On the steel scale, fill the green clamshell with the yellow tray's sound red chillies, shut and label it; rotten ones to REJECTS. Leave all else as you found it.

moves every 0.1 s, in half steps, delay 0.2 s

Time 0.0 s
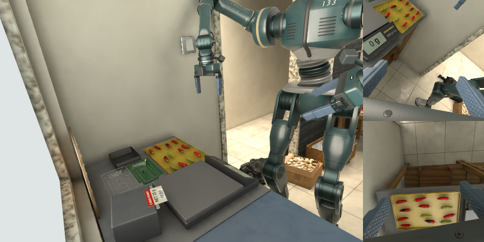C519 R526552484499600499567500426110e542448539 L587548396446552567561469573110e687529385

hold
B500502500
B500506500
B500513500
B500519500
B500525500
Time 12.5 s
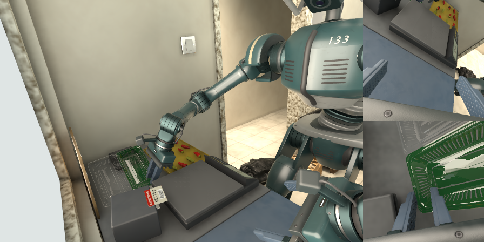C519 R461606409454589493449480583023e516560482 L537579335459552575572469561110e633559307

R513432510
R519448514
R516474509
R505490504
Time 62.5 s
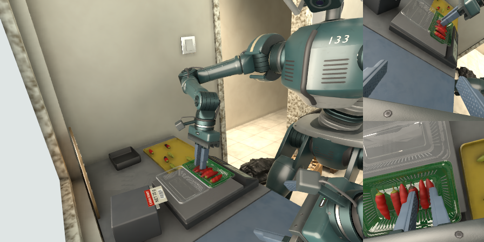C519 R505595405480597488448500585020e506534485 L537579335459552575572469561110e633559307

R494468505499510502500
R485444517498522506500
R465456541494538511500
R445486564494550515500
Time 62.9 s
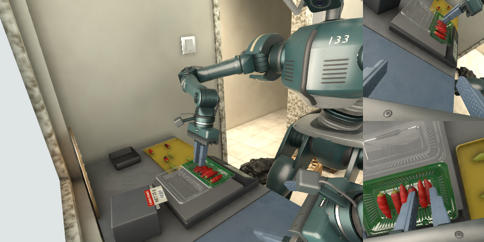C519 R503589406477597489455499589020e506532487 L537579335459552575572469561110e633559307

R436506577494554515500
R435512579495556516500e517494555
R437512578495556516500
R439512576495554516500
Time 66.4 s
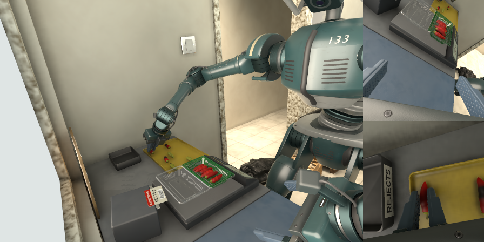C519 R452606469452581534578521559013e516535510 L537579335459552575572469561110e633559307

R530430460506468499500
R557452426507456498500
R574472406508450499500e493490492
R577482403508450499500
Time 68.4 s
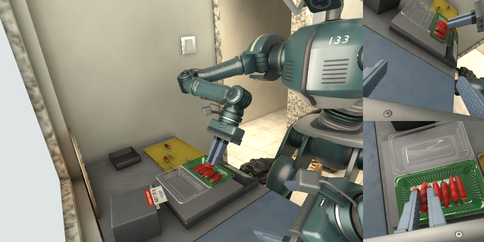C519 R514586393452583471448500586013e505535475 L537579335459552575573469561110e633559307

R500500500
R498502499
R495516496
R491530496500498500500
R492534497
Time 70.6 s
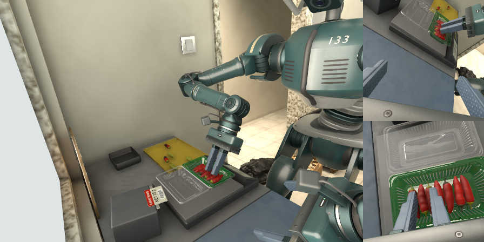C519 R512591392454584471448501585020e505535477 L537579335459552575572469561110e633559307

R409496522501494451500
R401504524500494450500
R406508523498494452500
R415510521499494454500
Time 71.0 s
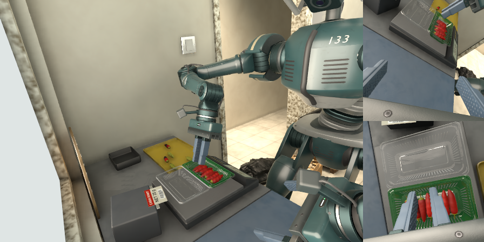C519 R498585396480593470447516583020e506530488 L537579335459552575572469561110e633559307

R426512520500494460500
R444514516501494468500
R462512511500496480500
R482506504500498490500
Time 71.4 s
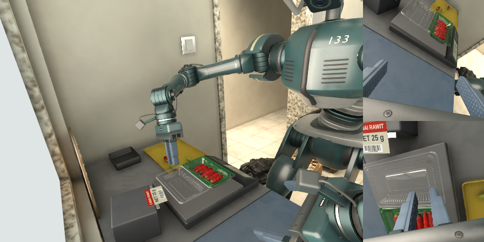C519 R480588401514594469451534580020e506532485 L537579335459552575572469561110e633559307

hold
hold
hold
R492516497499500502510
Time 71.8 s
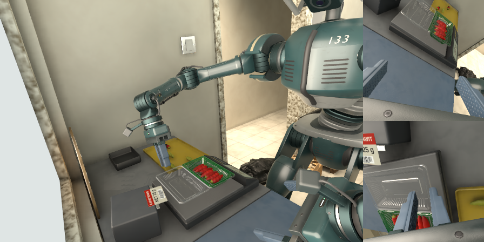C519 R478589401519593469452536580020e506532483 L537579335459552575572469561110e633559307

R488532493
R488540493
R492536494
R495522496
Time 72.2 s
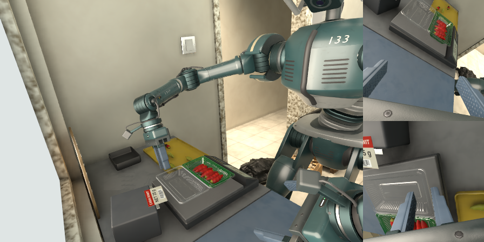C519 R476594400518593469452536580030e506535481 L537579335459552575572469561110e633559307

hold
hold
hold
hold
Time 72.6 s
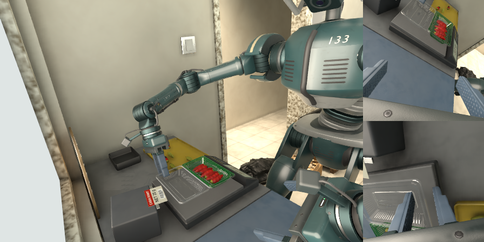C519 R475597400518593469452536580030e506536480 L537579335459552575573469561110e633559307

R500500500500500500497
hold
R500500500500500500497
R500500500500500500497
R500500500500500500497
R500500500500500500497
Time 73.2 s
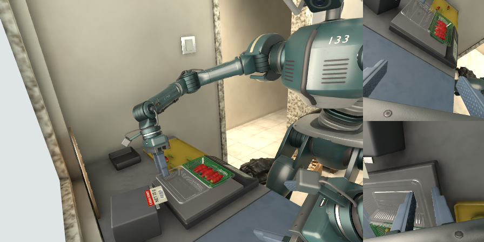C519 R475597400518593469452536580024e506536480 L537579335459552575573469561110e633559307

R500500500500500500497
R500500500500500500497
R500500500500500500497
R500500500500500500497
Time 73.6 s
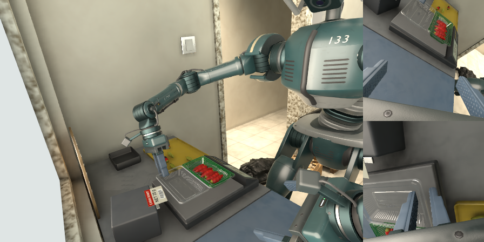C519 R475597400518593469452536580018e506536480 L537579335459552575573469561110e633559307

R500500500500500500497
R500500500500500500497
R500500500500500500497
R500500500500500500497
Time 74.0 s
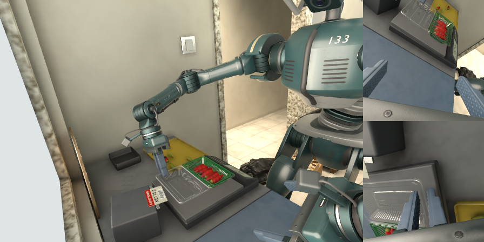C519 R475597400518593469452536580012e506536480 L537579335459552575573469561110e633559307

hold
R500502500500500500497
R500500500500500503500
R500494500494500511500
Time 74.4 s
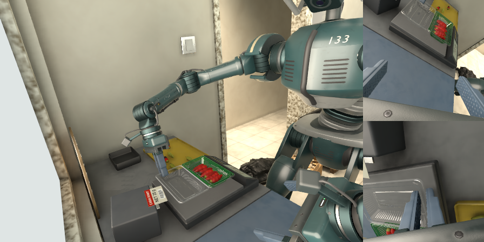C519 R475597400518593469452536580010e506536480 L537579335459552575572469561110e633559307

R498486499489500519500
R499480502485500527500
R500476500482500531500
R500476500480500530500
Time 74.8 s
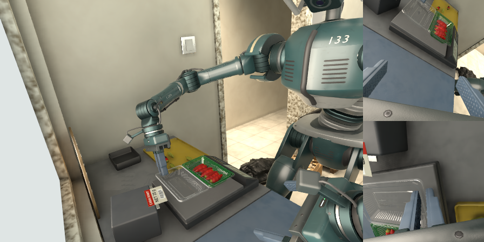C519 R475595400509593464448536578010e507535486 L537579335459552575573469561110e633559307

R500476500480500530500
R502476501482500531500
R503478502481500533500
R505480504479500532500
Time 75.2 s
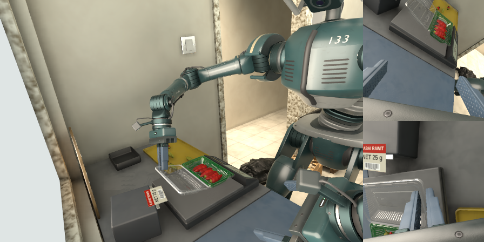C519 R475590400489587452441533573010e510534497 L537579335459552575573469561110e633559307

R506480502480500530500
R506480502480500530500
R506482502482500531500
R506482505482500531500
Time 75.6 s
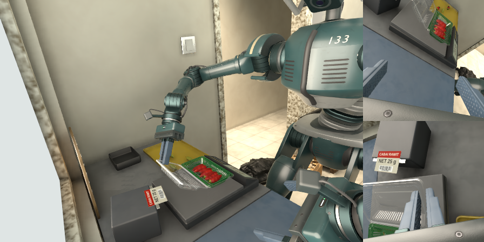C519 R476585400467572439433528569010e514534506 L537579335459552575573469561110e633559307

R508482506482498531500
R509484504479498532500
R512486501480498530500
R513488492485496524500e530558513
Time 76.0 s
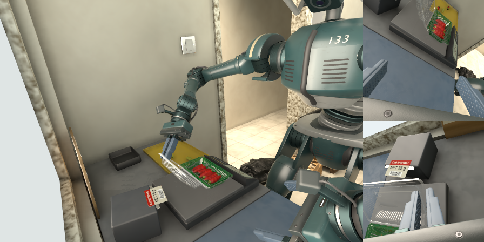C519 R478581401455557431427522565010e519538512 L537579335459552575573469561110e633559307

R509490492490498517500e541582508
R502496504493502512500e551590508
R500494507493502512500e554582505
R501494506492500511500e553576499
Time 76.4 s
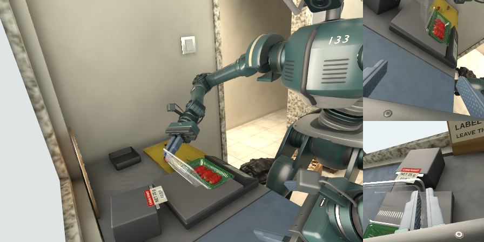C519 R480579400448542425424516562010e527552515 L537579335459552575573469561110e633559307

R498496506493502510500e546558499
R498500506
hold
hold
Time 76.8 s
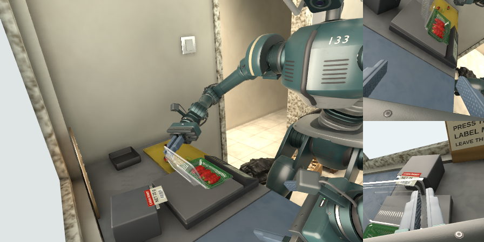C519 R480578402444535425423513563010e535564515 L537579335459552575573469561110e633559307

R500500500500500500516 L500500500500500500460
L500500500500500500460
L500500500500500500460
L500500500500500500460
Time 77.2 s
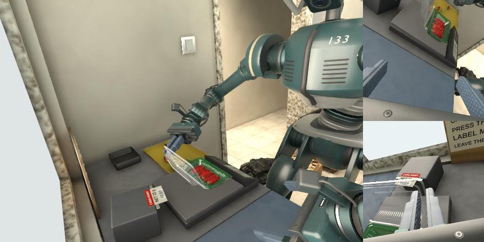C519 R480578402444535425423513563019e535564515 L537579335459552575573469561102e633559307

L500500500500500500460
L500500500500500500460
L500500500500500500461
hold
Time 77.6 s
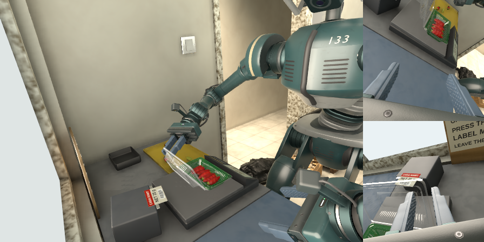C519 R480578402444535424423513563026e535564515 L537579335459552575573469561066e633559307

hold
hold
hold
hold
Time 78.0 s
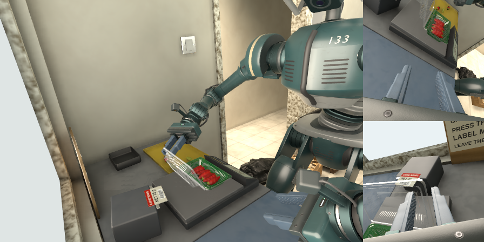C519 R480578402444535425423513563026e535564515 L537579335459552575573469561032e633559307

R502500501501500498500
R517496515513498490500
R536488529528496479500
R547470517535502473500
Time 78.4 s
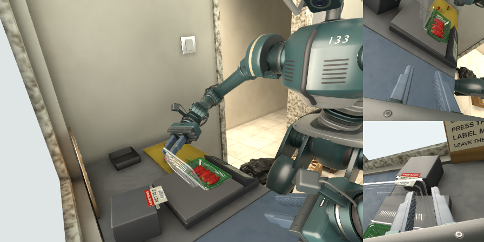C519 R481578403446539425423514563026e534561516 L537579335459552575572469561031e633559307

R548452488536510472500
R540442460535516473500
R528440446535520476500
R501454434535522476500
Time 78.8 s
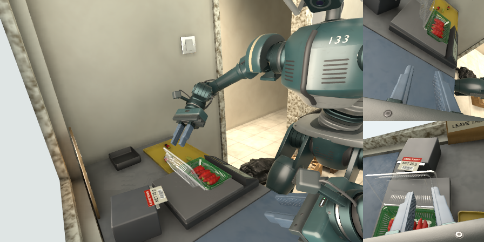C519 R490569402452565441430512570026e523557506 L537579335459552575572469561031e633559307

R473472428535522476500
R453496428534522478500
R446518435531520478500e474448384
R454548454521514485500e489468434
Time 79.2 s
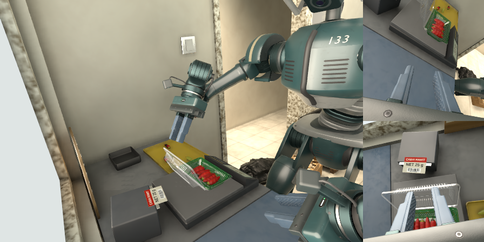C519 R486563388458585467443504582026e511553472 L537579335459552575572469561031e633559307

R466574472e504504478
R478586486
R486576495
R502546504
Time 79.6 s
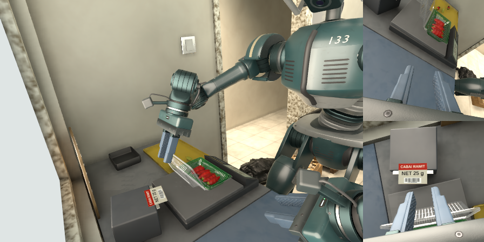C519 R479576380462590478449500586026e511551463 L537579335459552575572469561031e633559307

R516516512 L499500502499500502500
R527490517 L486496505493506512500
R532476521 L471492513487514525500
R533472522 L450488520476522542500
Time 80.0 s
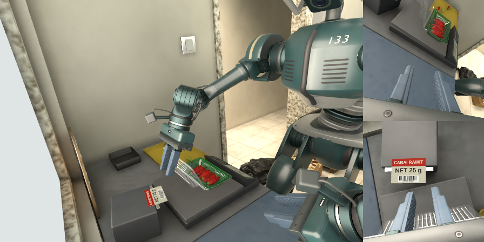C519 R482581382462590477449500586026e512554466 L536579335458552575574472561032e633560307

R536474522 L434488529467528555500
R536478522 L426486530463532560500
R538482523e496492519 L426488530462534561500
R539488524e492484524 L426494530459534562500
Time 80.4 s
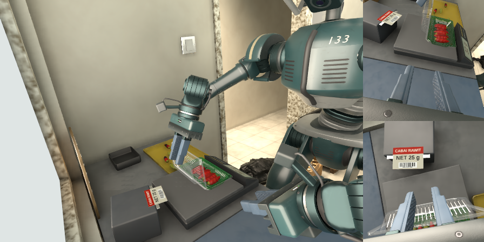C519 R490575387462590477449500586026e511553469 L522576341453551572588520543032e622562310

R541492525e495488524 L427498531458532561500
R544500528500500500500e501498523 L427502531458532561500
R546508529499500502500e501498528 L427506531456532560500
R547518527498500503500e499494532 L426510530454532558500
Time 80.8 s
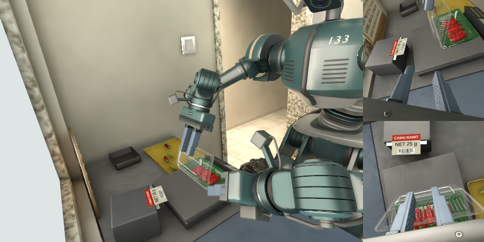C519 R499574393461589477449500586026e511552474 L506576348447550568575565510032e610562316

R545526526496500505500e503502532 L426514530453532557500
R539534524 L426520530453532557500
R533540519498500503500 L429520529454532556500
R524542515498500503500 L442518524460526545500
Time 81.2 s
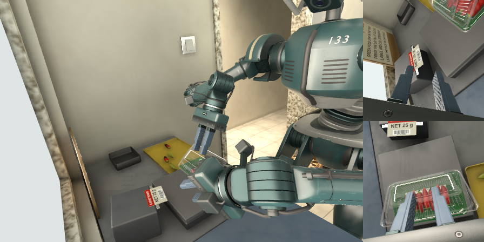C519 R508580398459588475449500586026e512552481 L491579354442550565540586470032e598562324

R517542510498500503500 L456514520468518533500
R511528506 L476508509483510520500
hold
hold
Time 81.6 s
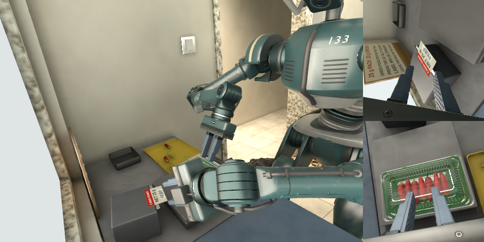C519 R511586400456586474449500586026e514556484 L483581358439549562518585450031e591560331

R500504500
L500502500
R500508500 L495516504500498500500
R500514500 L487530508
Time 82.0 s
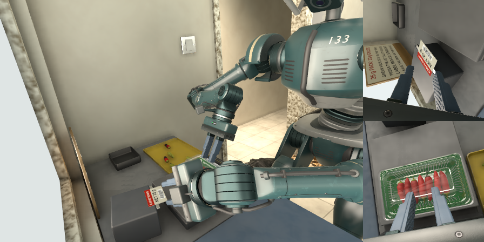C519 R511586400456586474449500586026e514556484 L483581358439549562517585450031e591561331

R500518500 L484534515500498500500
R500520500 L482526521500496500500
L483516527
L485508527
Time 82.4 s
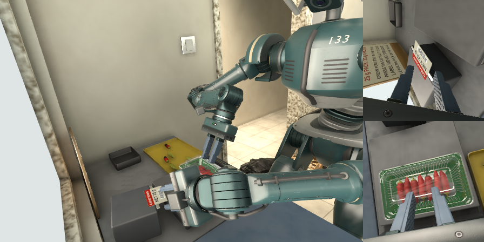C519 R511587400456586473449500586026e514557485 L480587361437549561518585450031e589562335

L491504518
L497502508
hold
hold
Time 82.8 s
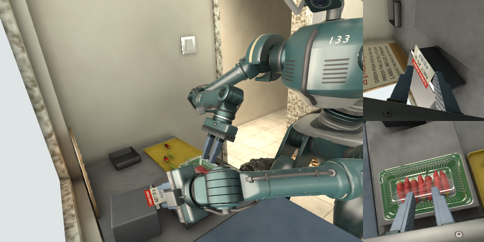C519 R511587400455585473449500586026e514557485 L478588364437549560518585450032e588562336

R496492502502496497482 L498500506501502498468
R495468504502492497500
R489462504500480500500
R488476506500468500500 L496494509
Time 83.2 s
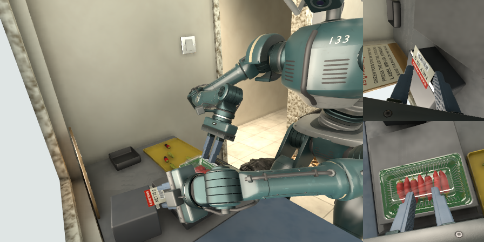C519 R511584400457586473447500585017e514555485 L478589363438550560519584450024e588562336

R484490508500462500500
R483494510500462500500
R486494509500462500500
R487492510498462499500 L498496503
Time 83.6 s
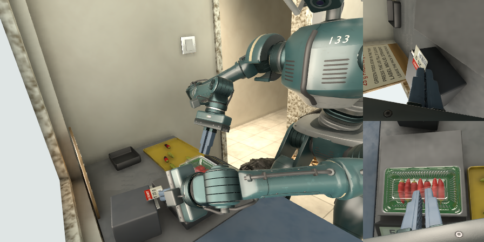C519 R508581401465586464427499569007e514550494 L478588364438550561519585450000e587561337

R487494510498462499500 L501486496
R486494509500462500500 L503472492
R486494509500462500500 L503466492
R487494510500460500500 L503466492
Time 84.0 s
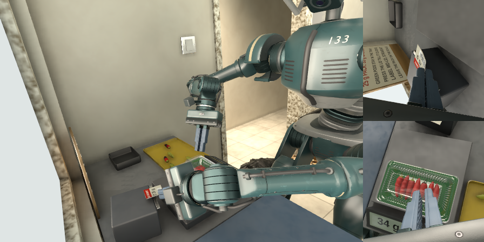C519 R505579404478586454410500543007e515545502 L478584364438549561519585450000e587561336

R487494510500460500500 L501480496
R486494512500462500500 L501492498
R486494512500462500500
R489494512500464500500
